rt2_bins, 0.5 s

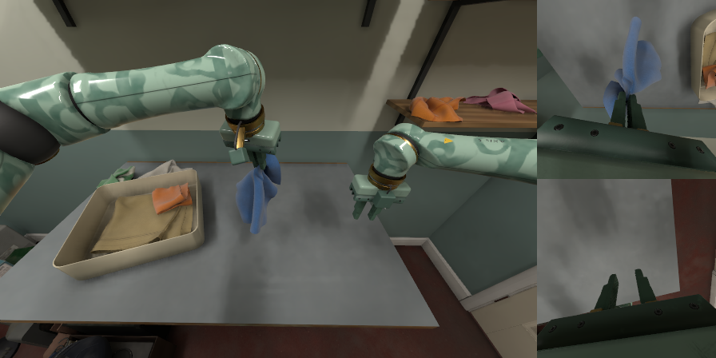R 467 -261 168, 0 0 -100, -8 -100 0, 31. L 516 22 303, 31 -14 -94, 34 94 -2, 6. Base. Head 0 40. Camera 155 0 556, 77 0 -64, 0 -100 0

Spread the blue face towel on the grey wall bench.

0 128 128 128 128 128 128 184 128 128 128 128 128 128 245 128 128 128 128 128
